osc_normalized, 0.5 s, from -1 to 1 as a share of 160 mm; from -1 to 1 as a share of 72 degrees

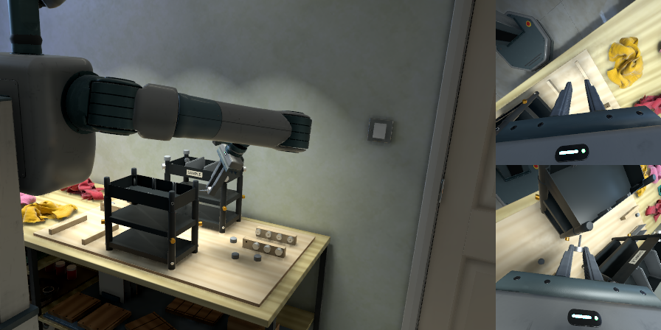R 629 -154 1029, -2 47 -88, 66 67 34, 23. L 462 418 1013, 0 0 -100, 42 91 0, 32. Base. Camera -626 -879 1511, 87 41 -26, 44 -90 5

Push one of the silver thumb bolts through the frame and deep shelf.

[-0.059, 0.054, -0.001, 0.000, 0.000, 0.000, 0.99, 0.000, 0.000, 0.000, 0.000, 0.000, 0.000, 0.50, 0.000, 0.000, 0.000]
